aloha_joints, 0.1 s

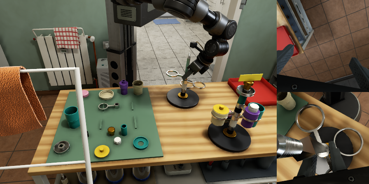R joints 96 28 -124 92 -70 35 160, 429 -253 145, -53 9 -84, 17 98 0, 24. L joints 129 25 -127 91 -71 35 150, 563 264 392, 0 0 -100, 0 100 0, 110. Torso joints 813. Base. Camera 636 -1102 647, -40 71 -58, 87 49 0
[2.255, 0.437, -2.219, 1.584, -1.246, 0.607, 2.615, 1.00, 1.669, 0.490, -2.162, 1.603, -1.214, 0.607, 2.787, 0.22, 0.813, 0.000, 0.000, 0.000]

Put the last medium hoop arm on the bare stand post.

[2.255, 0.437, -2.219, 1.585, -1.246, 0.606, 2.615, 1.00, 1.656, 0.485, -2.167, 1.591, -1.205, 0.601, 2.783, 0.00, 0.814, 0.000, 0.000, 0.000]
